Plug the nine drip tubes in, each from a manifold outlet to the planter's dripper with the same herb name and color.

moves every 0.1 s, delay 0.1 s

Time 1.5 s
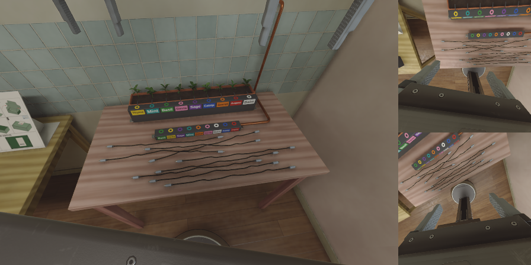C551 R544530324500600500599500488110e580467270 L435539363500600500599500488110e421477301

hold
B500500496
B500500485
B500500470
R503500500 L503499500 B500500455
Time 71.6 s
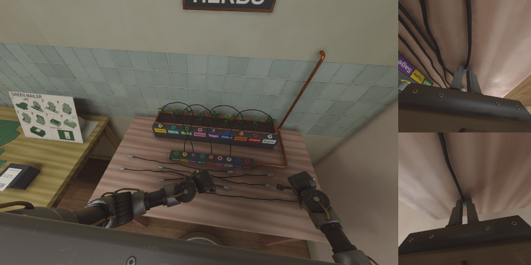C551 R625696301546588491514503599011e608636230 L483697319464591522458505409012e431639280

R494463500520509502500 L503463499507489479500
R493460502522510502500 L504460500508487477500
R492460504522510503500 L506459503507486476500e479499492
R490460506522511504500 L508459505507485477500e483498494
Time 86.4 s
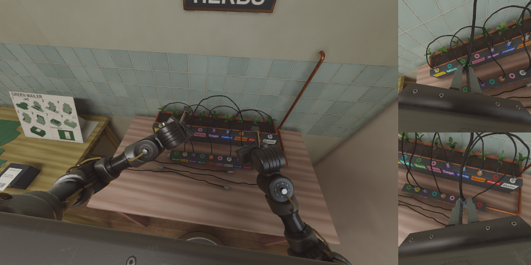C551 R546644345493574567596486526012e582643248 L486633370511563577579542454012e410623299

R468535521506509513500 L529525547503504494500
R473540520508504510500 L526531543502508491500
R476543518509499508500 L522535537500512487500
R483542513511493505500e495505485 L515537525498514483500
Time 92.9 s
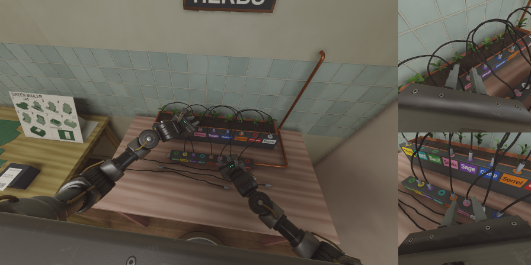C551 R530675349474552581588478542033e592641244 L494645389549546574565538434027e413628295

R502479478498496485500 L463464477509496524500
R502481477497495486500 L456472476506494525500
R502485478496493486500 L451483476503494526500
R502489480495492486500 L447493475500494526500
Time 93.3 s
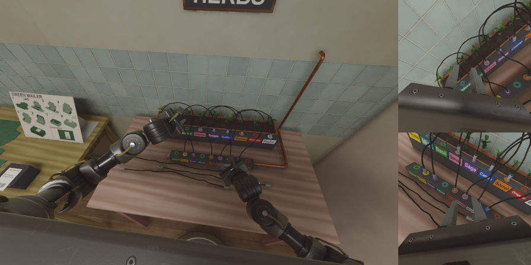C551 R531666339481560578578461550033e594641242 L477631378526551582550566444027e401623294

R502494482494491486500 L444504475496494525500
R502498483493491487500 L442513476493494524500
R502501484493491488500 L443521476490494523500
R502504486493491488500 L444526478489494521500
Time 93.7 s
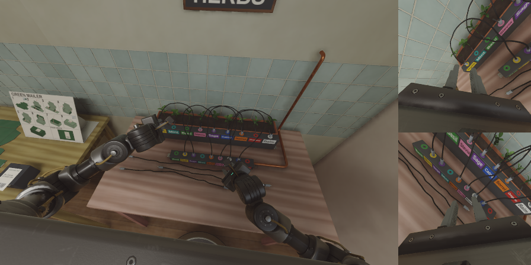C551 R532663331484570569561452563033e596640243 L453633367499561579528576442027e390620288

R502507488492491488500 L446531479487495520500e488505475
R502510489491491488500 L447534481485495518500e491505476
R502512490491491488500 L450538482484496516500e496508475
R501514491491491487500 L452540483483497516500
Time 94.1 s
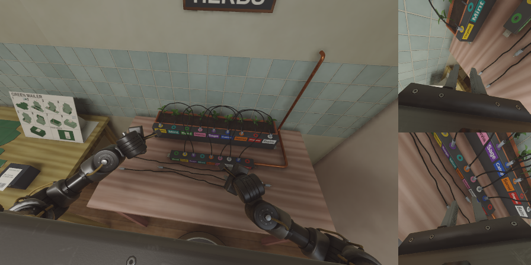C551 R533667325489581558542451576033e598638249 L431646358476572565512569428027e385624276

R501516491490492486500 L454542483481498515500
R501518492488492486500 L456544484479499513500
R502521494486492485500 L459546485478499511500
R501524493485492483500 L461547485477500510500
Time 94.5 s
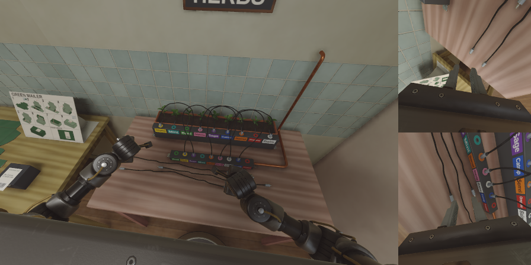C551 R534674322500590544522458588033e596638254 L411665351459581542501546411027e387629266

R501524495485493481500 L466545487476502508500
R501524496484494481500 L473542490476503505500
R501522497485495482500 L481535494479503503500
R501519498487496484500 L488526496483503501500
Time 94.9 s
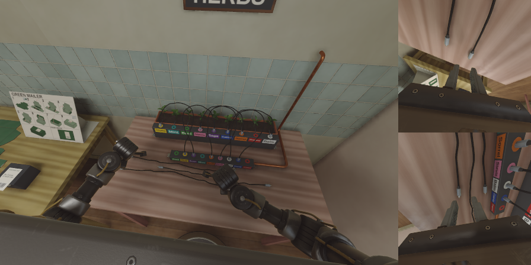C551 R534685319523595523503476597033e586638261 L397684345451586513495512401027e395634265

R501515499489498488500 L493518497487503499500
R500511498491499491500 L497513497490502499500
R500507499494499493500 L499507499493501499500
R500504500497499496500 L500504500496501499500
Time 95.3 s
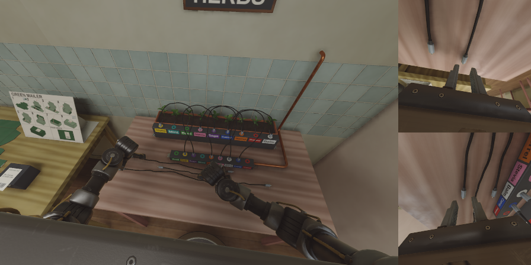C551 R535691319539592510497491600033e576638267 L395691344452588499491494401027e401635270

R501502500498500498500 L500502500
hold
hold
hold
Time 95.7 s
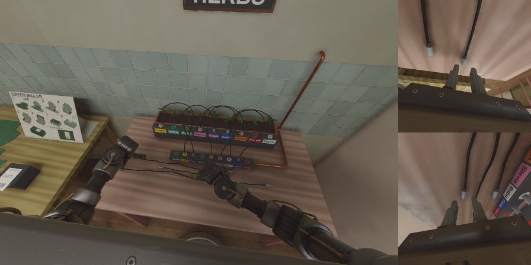C551 R535692319542591508496493600033e573637268 L394692344453588497490492401027e403635271

R500507501497499497500 L500505501499503500500
R501512503494499494500 L500511501499505501500
R500513503495500496500 L500513501
R500511501 L500512501
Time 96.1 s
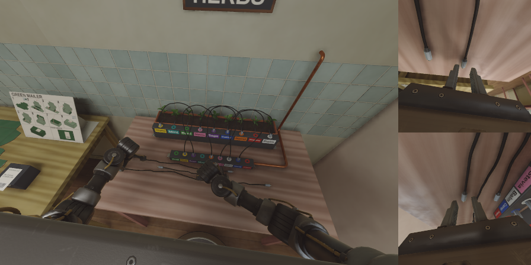C551 R535695320546588503495499600033e569637269 L394695344452588498486491401027e402635271

R500510499 L501509501
R500508499 L501506499
R501505499 L501504499
R500503500 L500504500
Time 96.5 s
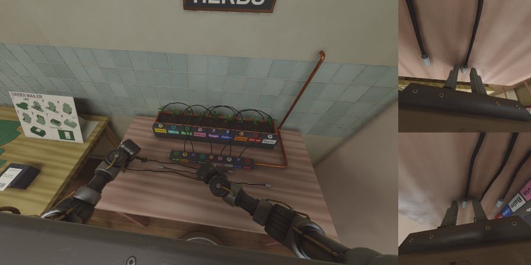C551 R535699320547588502495500600033e567637269 L394698345452588498486491401027e402635272

hold
hold
L499501500500500500474
hold
hold
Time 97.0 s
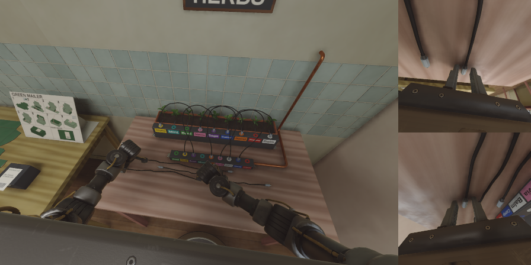C551 R535699320547588502495500600033e567637269 L395699345452588499486491401026e402635273

hold
L500501500
hold
R500502501500500500468
hold
